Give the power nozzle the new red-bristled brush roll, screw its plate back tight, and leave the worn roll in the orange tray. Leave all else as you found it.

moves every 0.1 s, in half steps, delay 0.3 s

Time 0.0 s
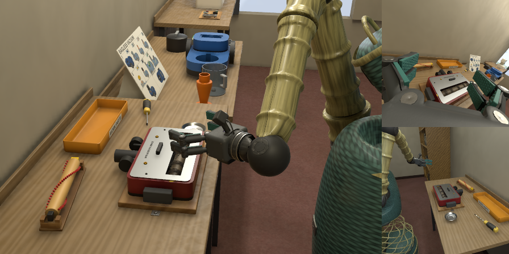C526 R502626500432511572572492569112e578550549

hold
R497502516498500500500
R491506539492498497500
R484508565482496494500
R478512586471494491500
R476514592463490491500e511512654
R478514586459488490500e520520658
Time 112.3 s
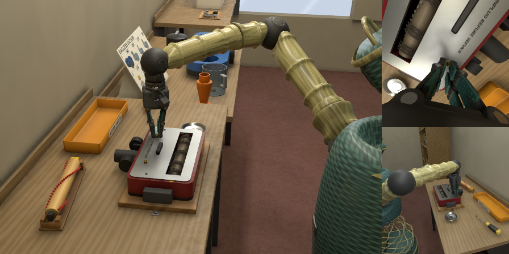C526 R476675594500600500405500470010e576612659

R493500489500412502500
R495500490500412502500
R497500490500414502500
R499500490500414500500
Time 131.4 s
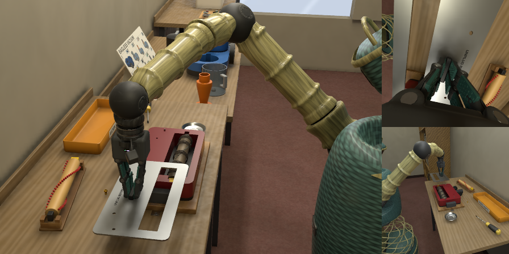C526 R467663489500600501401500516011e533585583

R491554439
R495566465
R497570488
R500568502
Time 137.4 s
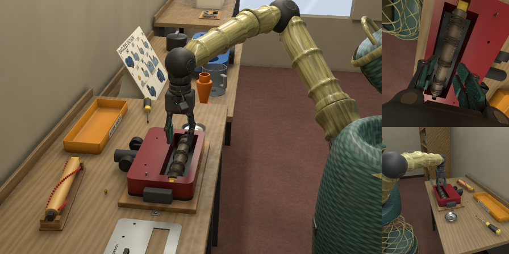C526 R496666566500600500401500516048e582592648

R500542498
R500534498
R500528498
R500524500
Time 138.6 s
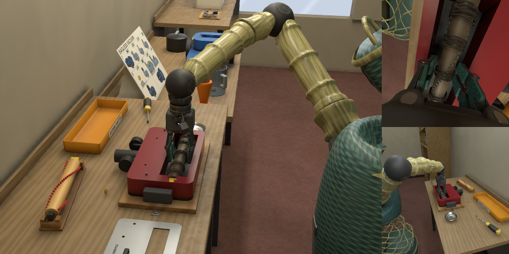C526 R496681565500600500401500515047e577596649

R500504500500500500490
hold
hold
hold
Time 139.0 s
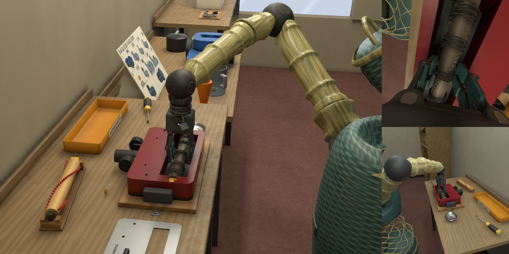C526 R496681565500600500401500515045e577597649

R500496500
R500490500
R500480500
R500470498
R500464498
R500458498
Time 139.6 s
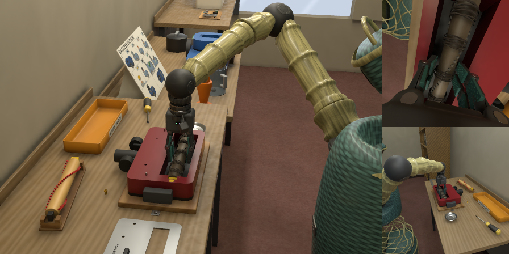C526 R496679566500600500401500515045e578596649

R500452500
R498446500
R489436507
R478430520
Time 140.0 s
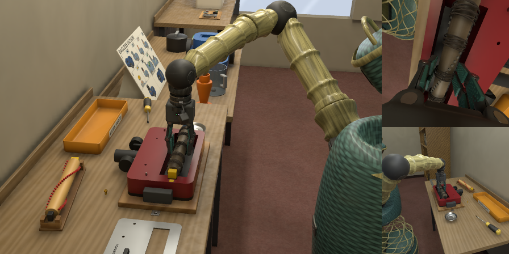C526 R496670566500600500401500515045e580594649

R454448544
R432470566
R419488577
R419496579
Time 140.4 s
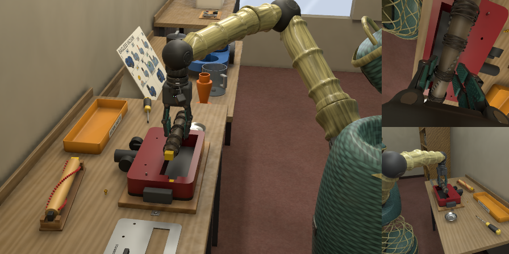C526 R489657573500600500401500515045e582592648

R419498577
R419500577
R417500577
R419500577502498502500
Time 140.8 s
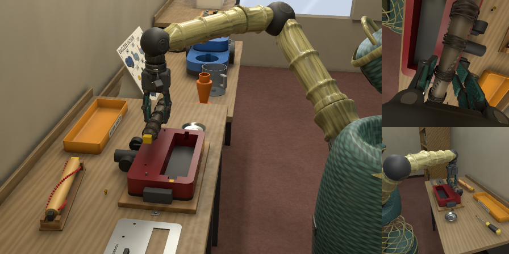C526 R472656591501600500401501515045e577597649

R419500577
R419500577
R417500577
R417500577
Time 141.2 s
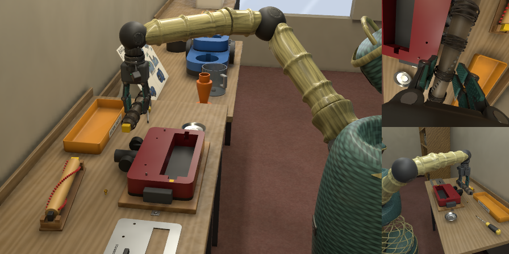C526 R454657608501600500401501514045e569601647

R417500577e444516469
R417500579e439520465
R417504577502500502500e433528462
R423512572
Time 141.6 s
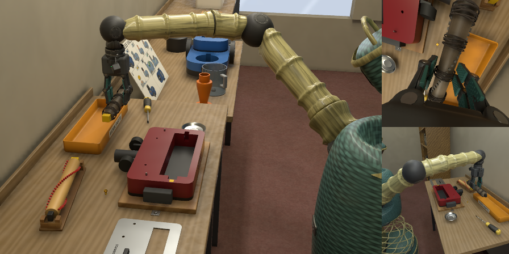C526 R439657624501600500401501515045e557605642

R439532557
R457548538
R476548520
R491536507
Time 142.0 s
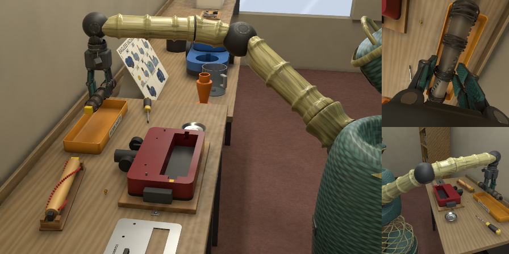C526 R424660639501600499401501515045e543612635

R500516500
hold
hold
hold
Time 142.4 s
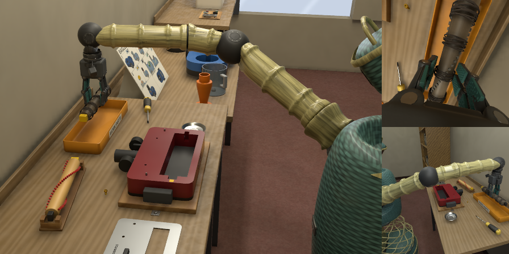C526 R421668643500600500401500515045e540616635

R502518498
R502540498
R502554498500502500500
R502556498
R502552498
